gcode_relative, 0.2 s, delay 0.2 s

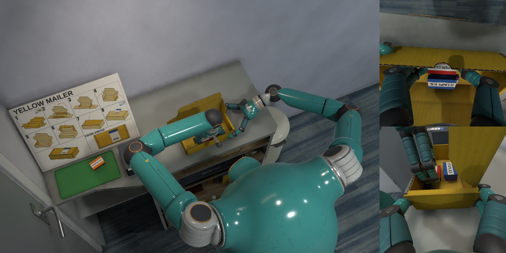R 445 -62 881, 0 92 -40, 100 1 1, 104, tips 0 -61 146, 12 60 147, -12 61 147. L 417 31 874, 18 0 -98, -2 100 -1, 56, tips 0 35 145, 12 -37 146, -12 -37 146. Base. Camera -247 338 2332, 45 -16 -88, -39 -92 -4

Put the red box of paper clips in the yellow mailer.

T1 G91 G1 X0.0 Y0.0 Z0.0 A0.0 B0.0 C0.0 S89.0
T2 G91 G1 X0.0 Y0.0 Z0.0 A0.0 B0.0 C0.0 S62.4
T2 M100 (thumb) 0.0 2.9 0.3
T2 M100 (index) 0.0 -5.1 -0.2
T2 M100 (middle) 0.0 -5.2 0.2
